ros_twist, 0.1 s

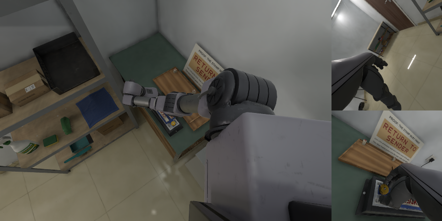R 314 -539 857, -3 -2 -100, -92 -40 4, 30, tips 16 26 124, 23 72 126, 5 71 125, -12 42 57, -28 40 52. L 276 280 932, -1 34 -94, -92 -37 -12, 96, tips 15 12 123, 26 -105 124, 5 -106 125, -16 -106 122, -40 -102 103. Base. Head -83 66. Camera 167 -59 1751, 5 -40 -91, -99 -12 0

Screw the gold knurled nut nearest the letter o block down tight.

right_twist: {linear: {x: 0.000, y: 0.000, z: 0.000}, angular: {x: 0.00, y: 0.00, z: 0.00}}
right_gripper: {position: 0.034}
right_thumb: {thumb_x: 0.000, thumb_y: 0.000, thumb_z: 0.000}
right_index: {index_x: 0.000, index_y: 0.000, index_z: 0.000}
right_middle: {middle_x: 0.000, middle_y: 0.012, middle_z: -0.002}
right_ring: {ring_x: 0.001, ring_y: 0.005, ring_z: 0.032}
right_little: {little_x: 0.000, little_y: 0.000, little_z: 0.000}
left_twist: {linear: {x: 0.000, y: 0.000, z: 0.000}, angular: {x: 0.00, y: 0.00, z: 0.00}}
left_gripper: {position: 0.096}
left_thumb: {thumb_x: 0.000, thumb_y: 0.000, thumb_z: 0.000}
left_index: {index_x: 0.000, index_y: 0.000, index_z: 0.000}
left_middle: {middle_x: 0.000, middle_y: 0.000, middle_z: 0.000}
left_ring: {ring_x: 0.000, ring_y: 0.000, ring_z: 0.000}
left_little: {little_x: 0.000, little_y: 0.000, little_z: 0.000}
cmd_vel: {linear: {x: 0.000, y: 0.000}, angular: {z: 0.00}}
head: {pan: 0.00, tilt: 0.00}
